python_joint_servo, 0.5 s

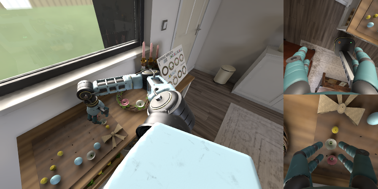R joints 50 61 -57 113 -108 94 142, 429 -266 71, 0 -1 -100, 10 99 -1, 37, tips 19 -27 131, 19 27 131, -19 27 131, -19 -27 131. L joints 119 81 -92 126 -70 108 -42, 345 306 282, 0 0 -100, 0 -100 0, 112, tips 19 66 131, 19 -66 131, -19 -66 131, -19 66 131. Torso joints 698. Base. Head -67 45. Camera 85 -74 581, 27 -65 -71, -92 -39 0
right.servo_j([0.870, 1.067, -0.994, 1.975, -1.889, 1.646, 2.477])
right.gripper.move(0.037)
right.move_thumb(0.019, -0.027, 0.131)
right.move_index(0.019, 0.027, 0.131)
right.move_middle(-0.019, 0.027, 0.131)
right.move_ring(-0.019, -0.027, 0.131)
left.servo_j([2.074, 1.411, -1.610, 2.202, -1.226, 1.887, -0.726])
left.gripper.move(0.112)
left.move_thumb(0.019, 0.066, 0.131)
left.move_index(0.019, -0.066, 0.131)
left.move_middle(-0.019, -0.066, 0.131)
left.move_ring(-0.019, 0.066, 0.131)
torso.move(0.698)
base.move(0.000, 0.000, 0.000)
head.move(-1.168, 0.790)

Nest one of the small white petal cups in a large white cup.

right.servo_j([0.806, 1.049, -1.034, 1.932, -1.959, 1.556, 2.461])
right.move_middle(-0.019, 0.028, 0.131)
right.move_ring(-0.019, -0.028, 0.131)
